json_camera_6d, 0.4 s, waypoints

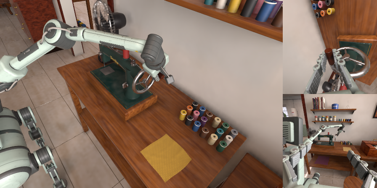R -603 119 202, 68 -43 59, 69 65 -32, 116. L 76 -81 696, 19 19 96, -67 74 -2, 21. Camera 682, 5 -71 -70
{"right": {"position": [-0.603, 0.119, 0.202], "rotation": [0.240, -0.627, -0.741, 0.692, 0.646, -0.323], "gripper": 0.116}, "left": {"position": [0.076, -0.081, 0.696], "rotation": [0.720, 0.639, -0.271, -0.668, 0.744, -0.019], "gripper": 0.021}}

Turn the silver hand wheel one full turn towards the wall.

{"right": {"position": [-0.602, 0.119, 0.203], "rotation": [0.241, -0.627, -0.740, 0.692, 0.646, -0.322], "gripper": 0.116}, "left": {"position": [0.096, -0.057, 0.747], "rotation": [0.717, 0.640, -0.276, -0.664, 0.747, 0.005], "gripper": 0.015}}
